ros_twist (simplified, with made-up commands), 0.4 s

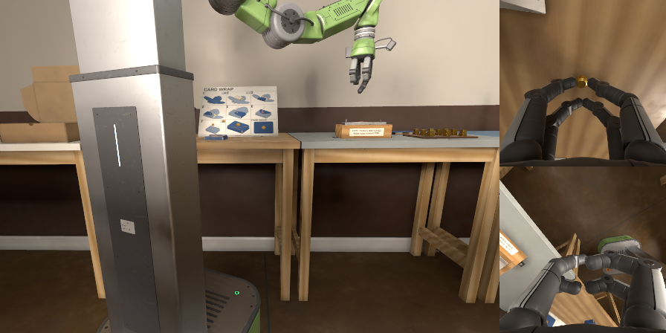R 365 -497 991, 0 0 -100, -99 14 0, 0, tips 1 0 147, 18 11 109, -18 11 109, -18 -11 108. L 408 330 828, -6 11 -99, -89 -45 0, 15, tips 18 14 146, 18 -17 146, -18 -6 146, -18 7 146. Base. Camera -546 -490 909, 89 39 -21, 40 -92 -1

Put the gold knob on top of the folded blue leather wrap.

right_twist: {linear: {x: 0.000, y: 0.000, z: 0.000}, angular: {x: 0.00, y: 0.00, z: 0.00}}
right_gripper: {position: 0.000}
right_thumb: {thumb_x: 0.000, thumb_y: 0.000, thumb_z: 0.000}
right_index: {index_x: 0.000, index_y: 0.000, index_z: 0.000}
right_middle: {middle_x: 0.000, middle_y: 0.000, middle_z: 0.000}
right_ring: {ring_x: 0.000, ring_y: 0.000, ring_z: 0.000}
left_twist: {linear: {x: -0.002, y: 0.001, z: 0.044}, angular: {x: 0.00, y: 0.00, z: 0.00}}
left_gripper: {position: 0.000}
left_thumb: {thumb_x: 0.000, thumb_y: 0.000, thumb_z: 0.000}
left_index: {index_x: 0.000, index_y: 0.000, index_z: 0.000}
left_middle: {middle_x: 0.000, middle_y: 0.000, middle_z: 0.000}
left_ring: {ring_x: 0.000, ring_y: 0.000, ring_z: 0.000}
cmd_vel: {linear: {x: 0.000, y: 0.000}, angular: {z: 0.000}}
